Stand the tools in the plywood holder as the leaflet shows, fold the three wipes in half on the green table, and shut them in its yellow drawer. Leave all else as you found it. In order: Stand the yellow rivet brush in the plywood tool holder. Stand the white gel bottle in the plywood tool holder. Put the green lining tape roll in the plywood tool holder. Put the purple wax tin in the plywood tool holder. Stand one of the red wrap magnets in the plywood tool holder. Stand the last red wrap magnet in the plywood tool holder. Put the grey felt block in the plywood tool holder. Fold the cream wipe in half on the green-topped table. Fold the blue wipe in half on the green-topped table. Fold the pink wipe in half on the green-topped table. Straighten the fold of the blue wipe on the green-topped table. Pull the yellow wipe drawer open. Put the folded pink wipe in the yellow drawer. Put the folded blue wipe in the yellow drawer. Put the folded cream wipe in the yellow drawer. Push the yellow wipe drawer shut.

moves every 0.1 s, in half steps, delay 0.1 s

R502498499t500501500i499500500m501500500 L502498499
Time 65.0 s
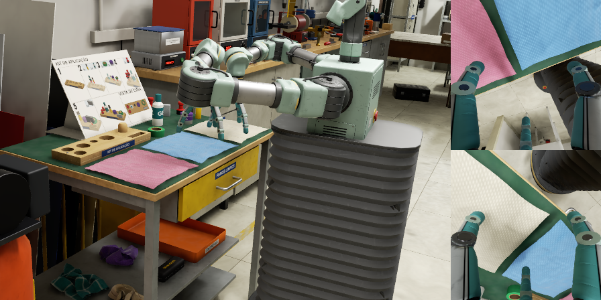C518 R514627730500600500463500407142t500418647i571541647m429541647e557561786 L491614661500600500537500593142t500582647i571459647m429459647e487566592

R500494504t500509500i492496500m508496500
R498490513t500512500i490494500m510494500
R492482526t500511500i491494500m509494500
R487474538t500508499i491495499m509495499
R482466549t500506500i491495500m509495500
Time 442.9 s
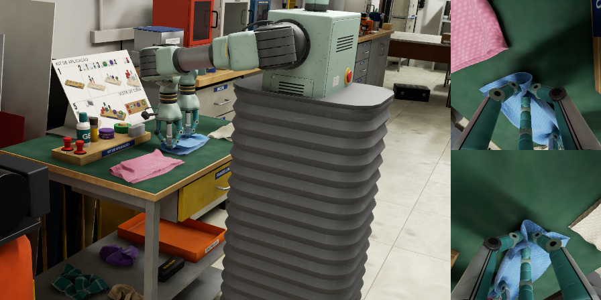C518 R473638729504600497593495464010t500487648i507504649m483509647e536557747 L460638690504600497407505536006t500510648i507495648m488493647e457558624

Rt500523488i477486481m524487485 L501498497t500479487i475516480m526515482
Rt500523487i475484479m524486484
Ri476484480 L500500496
Rm520489487
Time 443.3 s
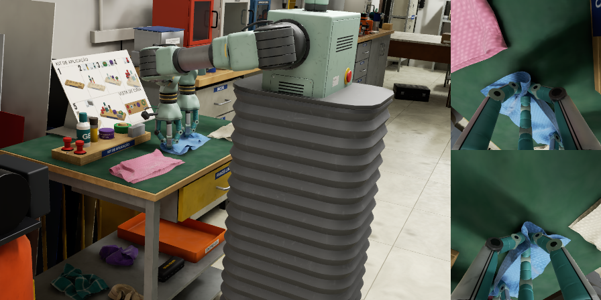C518 R473638729504600497593495464003t500491647i505505647m489506644e536557747 L460638690505600498407505536003t500509647i507495647m490494647e457558624

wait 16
R503502498
hold
R503500498
hold
hold
hold
R505496497 L501496495
R507490496 L503490494500500500500
R510482497 L507484492
R511476496502502499500 L508476491
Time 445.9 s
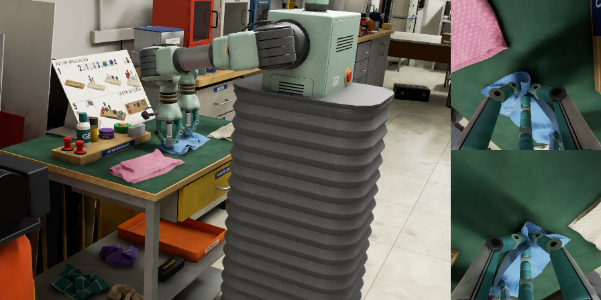C518 R473638729504600497593495464002t500492647i505505647m490505644e536556747 L460638690505600498407505536003t500509647i507495647m490494647e457558624

R515466494 L510468490500502500500
R516460491 L512464489
R517454490501502502500 L515460487501502502500
R519452489501504502500 L517456486501502502500
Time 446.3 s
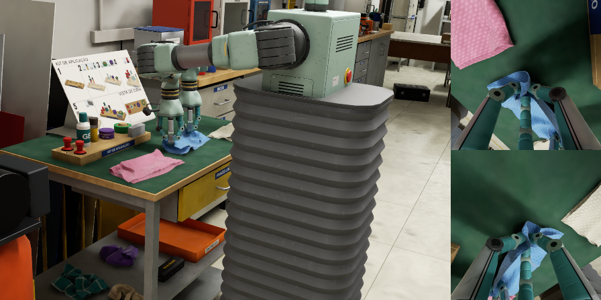C518 R476633728505600498593495463002t500492647i505506647m490505644e538553749 L462633689505600498407505537003t500509647i507495647m490494647e455555622

R521448488 L517454486501502502500
R523448487 L520454486
R523448487500502500500 L520456486500502500500
R524450489500504500500 L520456486500504500500
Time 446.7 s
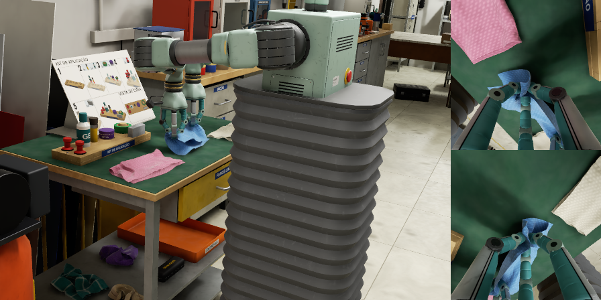C518 R478626726504600498592496462002t500492647i505506647m490505644e540550751 L465627688504600498408504538003t500509647i507495647m490494647e453551620

R525450488 L520456486
R526450485 L522456485
R528452484501502502500 L523458484501502502500
R529454483 L523458484
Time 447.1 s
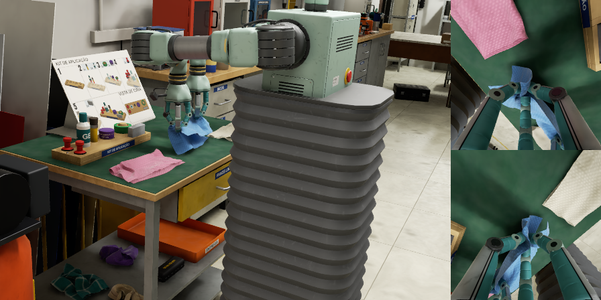C518 R482618725503600498592496460002t500492647i505506647m490505644e543545754 L468620686503600498408504540003t500509647i507495647m490494647e452547619

R531456482503504501500 L525460483501502502500
R535460480 L527462482500504500500
R538466478 L529464479
R542470476500502500500 L531468478
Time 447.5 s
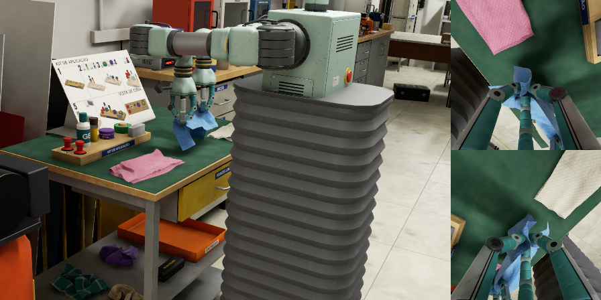C518 R487612722503600499591497459002t500492647i505506647m490505644e547542755 L472613684502600499409503541003t500509647i507495647m490494647e451542618

R544476477500504500500 L535472477500502500500
R546480476 L538476478501502502500
R548486475 L540480477
R548490475501502502500 L541484474501504502500
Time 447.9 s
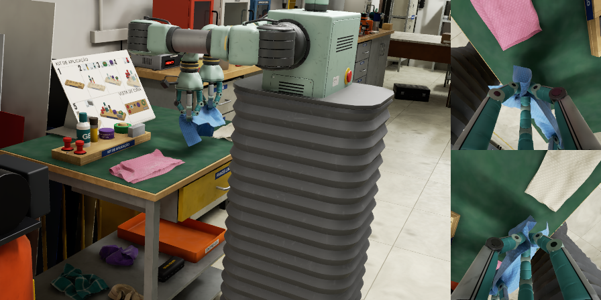C518 R494608718503600499590497458002t500492647i505506647m490505644e551540757 L477609681502600499409502542003t500509647i507495647m490494647e450540616

R547492473501504502500 L541488474
R548494475 L541492474
R549496472 L541496474498502501500
R550496474500502500500 L542498473
